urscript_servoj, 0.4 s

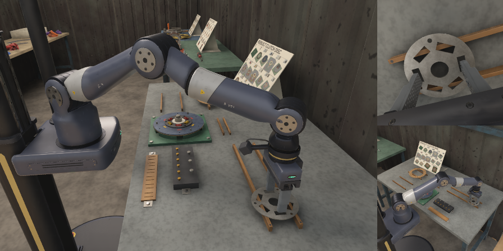R joints 31 73 30 0 77 -31, 631 -335 36, 0 1 -100, 0 100 1, 66. Torso joints 538. Base. Camera 386 -814 498, 6 89 -46, 100 -8 -3
servoj([0.5326, 1.2814, 0.5194, 0.0067, 1.3392, -0.5357])
rq_move(102)
set_torso([0.538])
set_base([0.000, 0.000, 0.0000])

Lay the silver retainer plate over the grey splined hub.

servoj([0.5335, 1.2891, 0.5270, 0.0066, 1.3235, -0.5366])
set_base([0.000, 0.000, -0.0002])
